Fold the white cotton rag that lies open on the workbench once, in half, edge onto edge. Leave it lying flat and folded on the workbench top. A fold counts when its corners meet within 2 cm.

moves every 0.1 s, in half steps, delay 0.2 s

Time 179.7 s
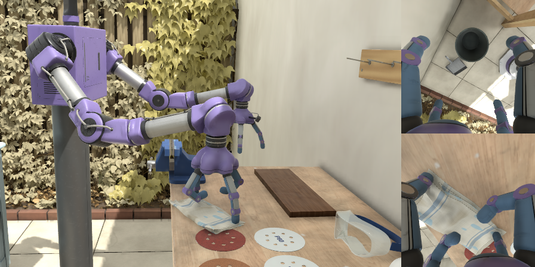C512 R511612520500600500552500414188t500397679i534500633m501605679r466500632 L554613710500600500487500401195t500610679i610500679m500390679r390500679

R524504518500498500500
R525504518
R525504518
R525504518
R525504518500498500500
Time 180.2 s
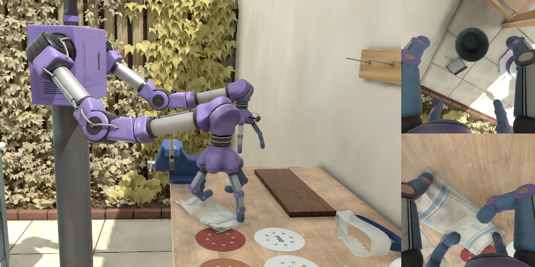C512 R516612523500600500552500415189t500397679i534500633m499605679r466500632 L554613710500600500487500401195t500610679i610500679m500390679r390500679

R525504518
R525504518500498500500
R524504518
R525504518500498500500
R525504518
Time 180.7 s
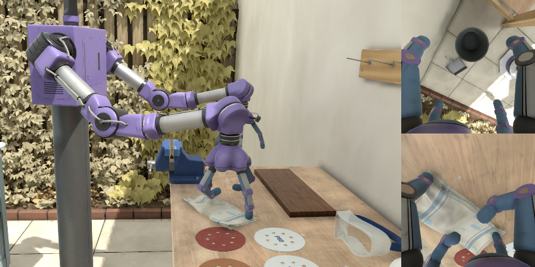C512 R522612528500600500554500416189t500397679i534500633m499605679r466500632 L554613710500600500487500401195t500610679i610500679m500390679r390500679

R524504516
R520504515
R513504510500498498500
hold
hold
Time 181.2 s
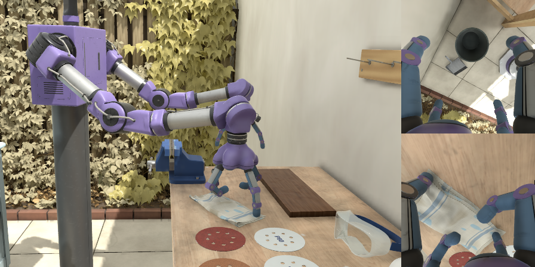C512 R527612531500600500554500416189t500397679i534500633m499605679r466500632 L554613710500600500487500401195t500610679i610500679m500390679r390500679

R500492500
R500480500
R500464500
R500454502
R500442500
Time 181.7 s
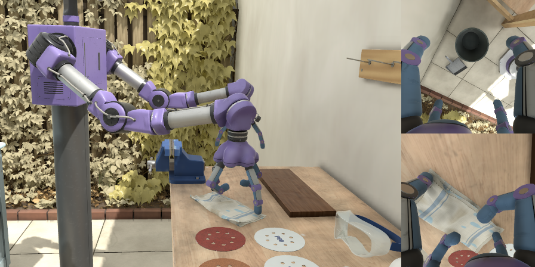C512 R527608531500600500555500416189t500397679i534500633m500605679r466500632 L554613710500600500487500401195t500610679i610500679m500390679r390500679

R500438500
R502446498
R500462500
R500482500
hold
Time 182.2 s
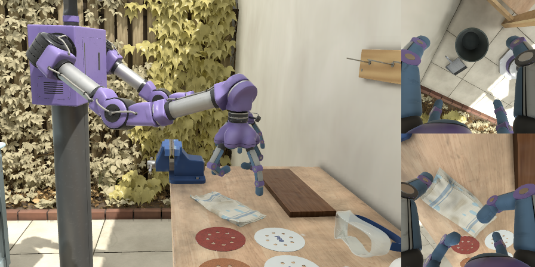C512 R527594531501600500555500416189t500397679i534500633m500605679r466500632 L554613710500600500487500401195t500610679i610500679m500390679r390500679

R500500500
hold
hold
R512510502502508502500
R525522506504516503500
R535532508506522503500
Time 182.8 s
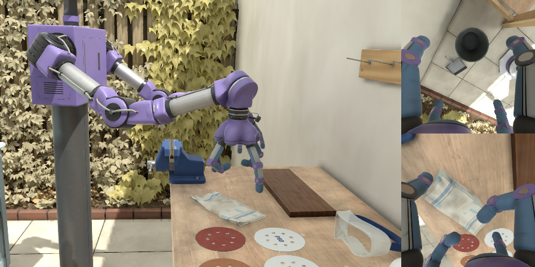C512 R528594531500600500553500415189t500397679i534500633m500605679r466500632 L554613710500600500487500401195t500610679i610500679m500390679r390500679

R539534508506524503500
R537530508506520501500
R527522506504516501500
R514512502
hold
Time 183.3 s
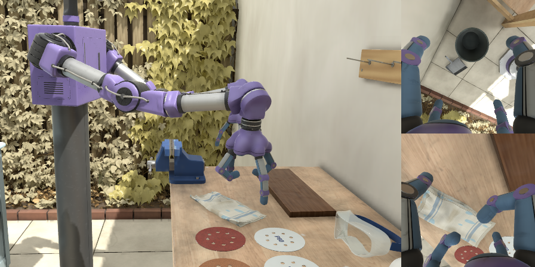C512 R536602534497600506537507407189t500397679i534500633m500605679r466500632 L554613710500600500487500401195t500610679i610500679m500390679r390500679

hold
hold
R504510503
R507518505
R509520506
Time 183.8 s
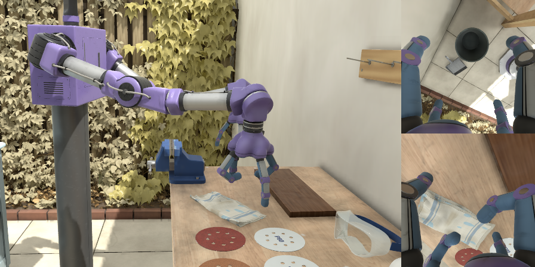C512 R537603534498600506536506407189t500397679i534500633m500605679r466500632 L554613710500600500487500401195t500610679i610500679m500390679r390500679

R507516505
R504510503
hold
hold
hold
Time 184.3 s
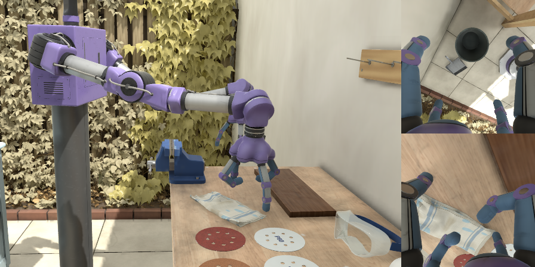C512 R539607535497600506536506407189t500397679i534500633m500605679r466500632 L554613710500600500487500401195t500610679i610500679m500390679r390500679

R500506500500500498500
R500512502
R498516502504500499500
R500512502
hold
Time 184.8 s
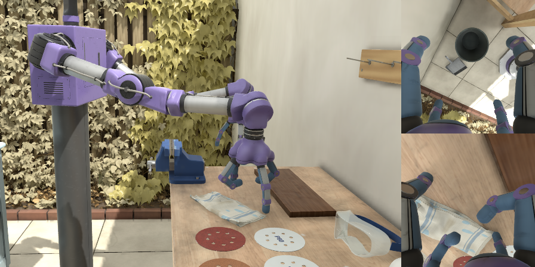C512 R539609535499600507536507407189t500397679i534500633m500605679r466500632 L554613710500600500487500401195t500610679i610500679m500390679r390500679

hold
hold
hold
R498500498
R494500497
R493500495
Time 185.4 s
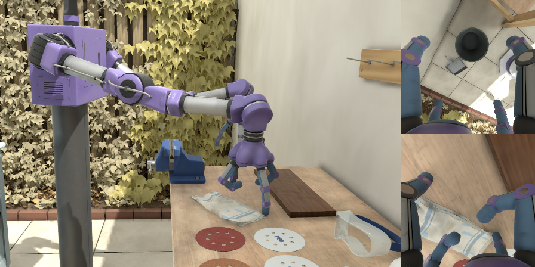C512 R538609535499600508536508407189t500397679i534500633m500605679r466500632 L554613710500600500487500401195t500610679i610500679m500390679r390500679

R492502497502500502500
R495500495
R494498497500500500500
R494502497
hold
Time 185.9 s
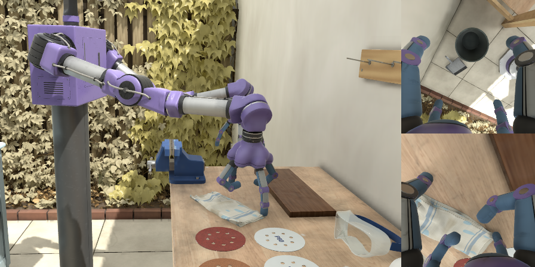C512 R537609534498600508536508407189t500397679i534500633m500605679r466500632 L554613710500600500487500401195t500610679i610500679m500390679r390500679

hold
hold
R498492500
R498482500
R498478498
R498480500
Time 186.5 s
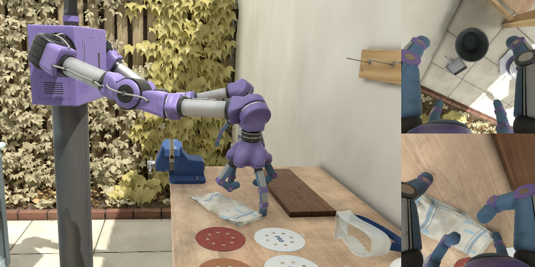C512 R536608534498600508536508407189t500397679i534500633m500605679r466500632 L554613710500600500487500401195t500610679i610500679m500390679r390500679

R498488500
hold
hold
R485498490
R471496479
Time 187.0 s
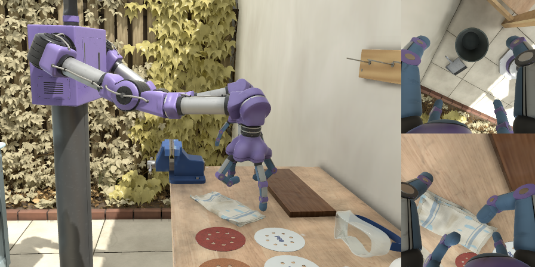C512 R536605534498600508536508407189t500397679i534500633m500605679r466500632 L554613710500600500487500401195t500610679i610500679m500390679r390500679

R454498469
R449498466502500502500
R445496461
R447496463502500502500
R456502471
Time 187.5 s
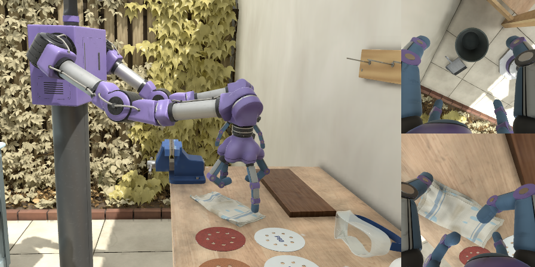C512 R527604527498600508536508407189t500397679i534500633m500605679r466500632 L554613710500600500487500401195t500610679i610500679m500390679r390500679

R469508479502500502500
R482514487
R489518490
R491516493
R491508493
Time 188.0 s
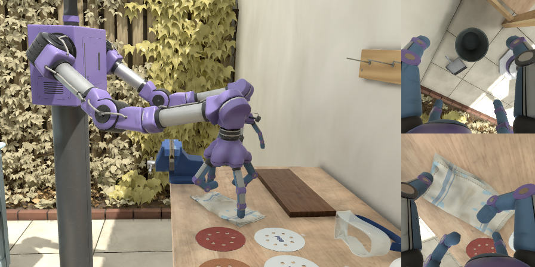C512 R518606521497600509536509407189t500397679i534500633m500605679r466500632 L554613710500600500487500401195t500610679i610500679m500390679r390500679

R489502492
R489500492
R489500492
R491500493
hold
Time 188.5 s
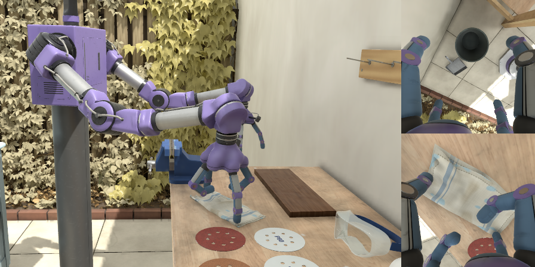C512 R515607519497600509536509407189t500397679i534500633m500605679r466500632 L554613710500600500487500401195t500610679i610500679m500390679r390500679

hold
hold
R502490502
R505480505
R516484515
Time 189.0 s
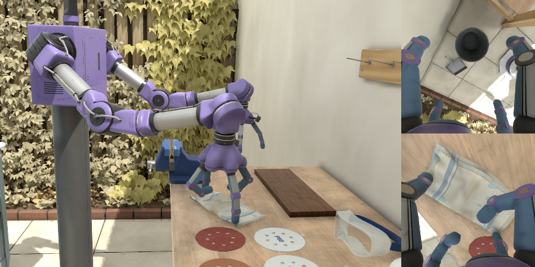C512 R515607518497600509536510407189t500397679i534500633m500605679r466500632 L554613710500600500487500401195t500610679i610500679m500390679r390500679

R525494524
R528500527
R525502524
R516510515
R507514507
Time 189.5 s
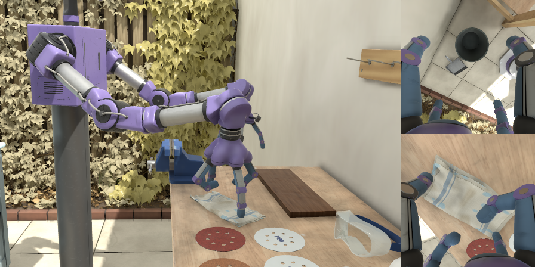C512 R520605523497600509536510407189t500397679i534500633m500605679r466500632 L554613710500600500487500401195t500610679i610500679m500390679r390500679

R502516500
R500516500
hold
R500504500
hold
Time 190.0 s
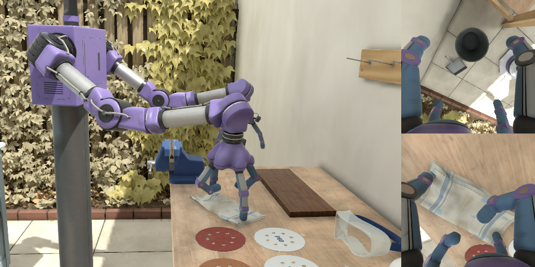C512 R521609524497600509536510407189t500397679i534500633m500605679r466500632 L554613710500600500487500401195t500610679i610500679m500390679r390500679

hold
R496500497
R493500495
R491500493
R491500493
hold
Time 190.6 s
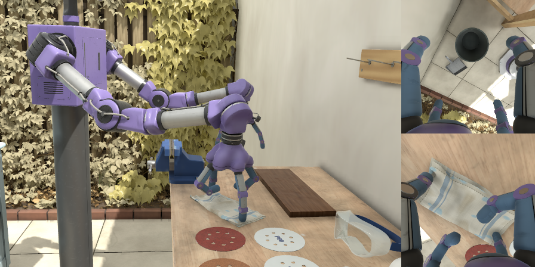C512 R520609523497600509536509407189t500397679i534500633m500605679r466500632 L554613710500600500487500401195t500610679i610500679m500390679r390500679

R498500500
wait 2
R498502498
R496504497
R493502495
R493500495
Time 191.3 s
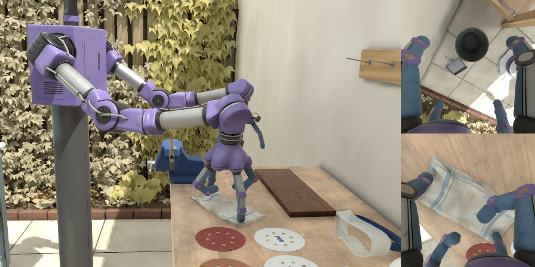C512 R519609522497600509536510407189t500397679i534500633m500605679r466500632 L554613710500600500487500401195t500610679i610500679m500390679r390500679

R495500495
hold
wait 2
R496500497
R492500497
R490500496
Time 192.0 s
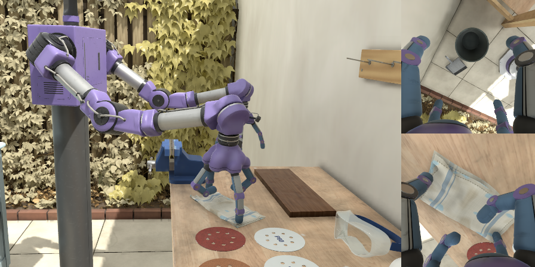C512 R518609522497600509536509407189t500397679i534500633m500605679r466500632 L554613710500600500487500401195t500610679i610500679m500390679r390500679

R492500497
hold
hold
hold
R500488500
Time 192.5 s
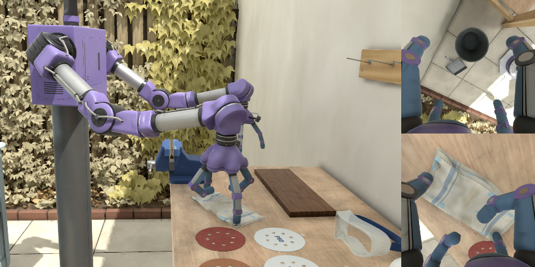C512 R516609521497600509536509407189t500397679i534500633m500605679r466500632 L554613710500600500487500401195t500610679i610500679m500390679r390500679

R500476500
R508472503
R517478509
R534488517498500500500
R547496526496500499500
R554502529496500499500
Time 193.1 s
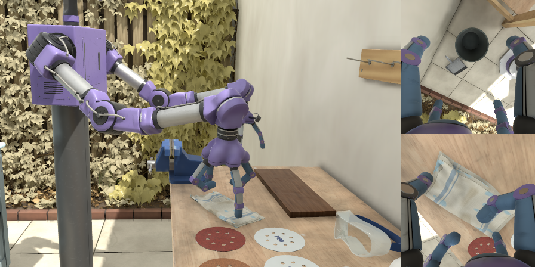C512 R518604522497600509536509407189t500397679i534500633m500605679r466500632 L554613710500600500487500401195t500610679i610500679m500390679r390500679

R554502529
R551502526496500497500
R545504523
R542506519
R538504516
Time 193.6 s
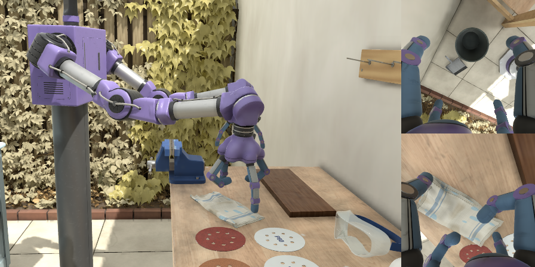C512 R531604529497600506536507407189t500397679i534500633m500605679r466500632 L554613710500600500487500401195t500610679i610500679m500390679r390500679

R534504515498500498500
R526504512497500495500
R517502507
hold
hold
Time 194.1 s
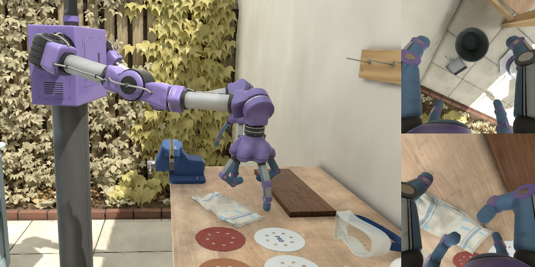C512 R539606534499600505536505407189t500397679i534500633m500605679r466500632 L554613710500600500487500401195t500610679i610500679m500390679r390500679

hold
R500488498
R500472500502500502500
R496460499
R492454499498498498500
